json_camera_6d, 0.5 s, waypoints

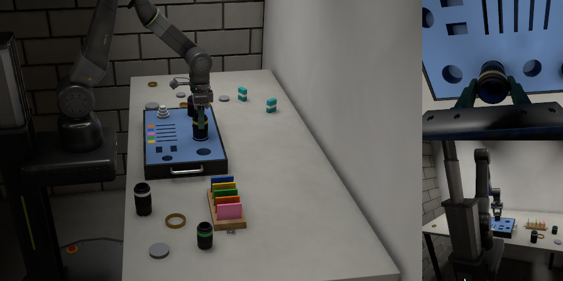R -38 -66 1736, 1 88 48, -13 -48 87, 54. Base. Camera 903, -1 -87 -49
{"arm": {"position": [-0.038, -0.066, 1.736], "rotation": [-0.992, 0.069, -0.110, -0.130, -0.479, 0.868], "gripper": 0.054}, "base": [0.000, 0.000, 0.000]}

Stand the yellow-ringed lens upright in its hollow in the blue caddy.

{"arm": {"position": [-0.038, -0.058, 1.741], "rotation": [-0.992, 0.069, -0.110, -0.130, -0.479, 0.868], "gripper": 0.045}, "base": [0.000, 0.000, 0.000]}
